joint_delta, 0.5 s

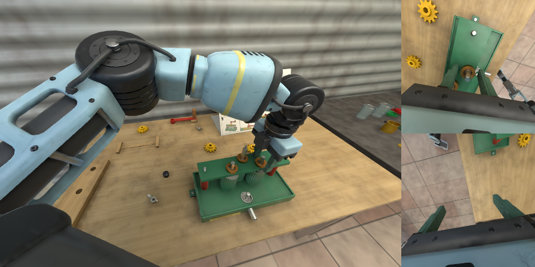R joints 2 135 38 93 129 -89 88, 490 -349 308, -1 -1 -100, 86 51 -1, 110. L joints 140 -4 -107 74 -66 79 16, 502 -79 146, 0 0 -100, -83 -55 0, 46. Torso joints 365. Base. Head 17 41. Camera 209 25 474, 72 22 -66, 29 -96 0

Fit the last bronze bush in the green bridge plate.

R500500500500500500501500 L559522537498543559510511 B500500500
